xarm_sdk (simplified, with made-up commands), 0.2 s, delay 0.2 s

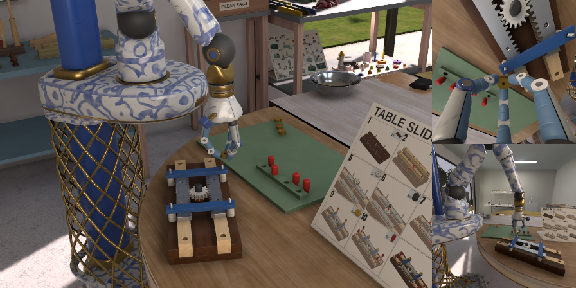R 417 -192 868, 1 1 -100, -88 48 0, 18, tips 0 -17 146, 14 9 146, -15 8 146. Base. Camera 937 -1207 1426, -43 80 -42, 89 45 -4
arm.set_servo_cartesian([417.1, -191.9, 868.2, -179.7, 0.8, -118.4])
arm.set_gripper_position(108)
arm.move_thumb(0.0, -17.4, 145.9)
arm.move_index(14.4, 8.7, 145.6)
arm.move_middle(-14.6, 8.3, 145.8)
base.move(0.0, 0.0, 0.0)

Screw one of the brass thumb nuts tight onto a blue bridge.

arm.set_servo_cartesian([416.5, -193.7, 866.7, -179.7, 0.6, -117.6])
arm.set_gripper_position(19)
arm.move_thumb(0.0, -3.4, 138.9)
arm.move_index(-0.6, -2.3, 136.6)
arm.move_middle(0.4, -3.7, 136.8)
